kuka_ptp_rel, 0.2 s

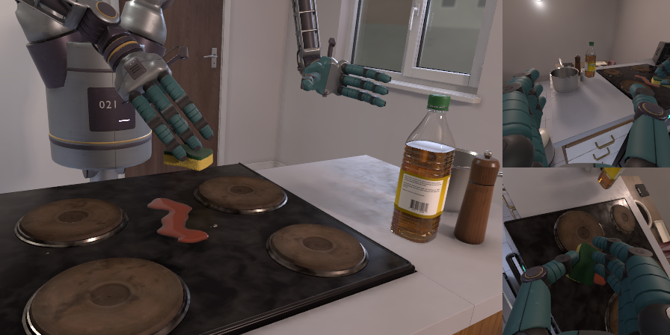R joints 37 63 49 125 32 -40 -40, 724 30 109, 60 41 -69, 78 -47 41, 30, tips 0 -32 232, 37 26 235, 0 26 235, -37 30 235. L joints 68 43 5 108 89 74 -78, 623 567 201, 93 -37 -7, -36 -93 3, 202, tips 0 120 232, 37 -117 234, 0 -117 234, -37 -117 234. Torso joints 237. Camera 1601 -364 371, -80 51 -31, 52 85 6

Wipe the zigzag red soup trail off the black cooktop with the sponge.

R: PTP_REL {A1 3.33, A2 0.01, A3 1.13, A4 2.44, A5 -1.09, A6 -5.29, A7 3.34}
R: GRIP(27.4)
L: PTP_REL {A1 -0.01, A2 -0.04, A3 0.00, A4 -0.02, A5 0.00, A6 -0.01, A7 0.08}
